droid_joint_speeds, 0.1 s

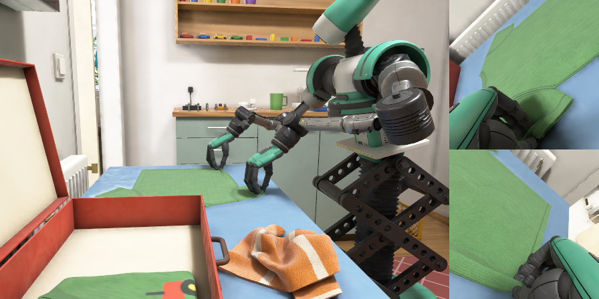R joints 39 43 -40 117 22 -78 47, 545 -163 16, 0 0 -100, 100 1 0, 3, tips 15 36 125, 21 53 126, 4 55 125, -12 55 122, -27 57 109. L joints 67 62 -80 134 24 -75 79, 458 152 16, 1 0 -100, -100 -1 -1, 8, tips 15 -34 124, 21 -57 125, 4 -55 125, -12 -55 122, -28 -57 109. Torso joints 160. Base. Camera 686 1139 304, -12 -98 -17, -99 13 1

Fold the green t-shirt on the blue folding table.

[0.02, -0.02, 0.00, -0.03, 0.01, 0.00, -0.02, 1.00, 0.000, 0.021, -0.001, 0.000, -0.013, -0.008, 0.000, -0.013, 0.001, 0.000, -0.019, 0.001, 0.002, -0.016, 0.000, 0.01, -0.01, 0.01, -0.04, 0.03, 0.03, -0.03, 1.00, 0.000, -0.012, 0.000, 0.000, 0.013, 0.000, 0.000, 0.015, 0.000, 0.000, 0.021, 0.000, -0.001, 0.016, 0.000, 0.000, 0.000, 0.000, 0.00]
